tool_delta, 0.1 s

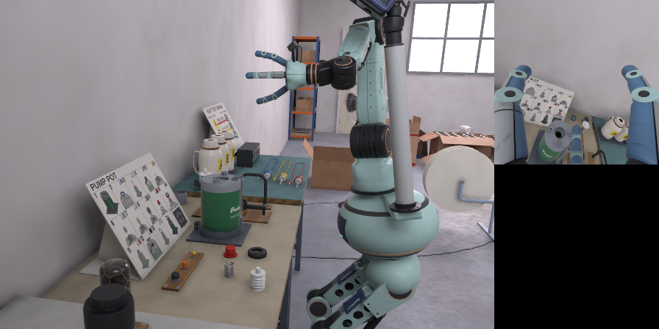R 30 37 1261, -97 7 24, 25 7 97, 142, tips 0 -82 147, 71 41 147, -71 41 147. Base. Camera 582, 0 24 97, 100 -2 0

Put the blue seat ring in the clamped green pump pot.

R500500500 B510500510
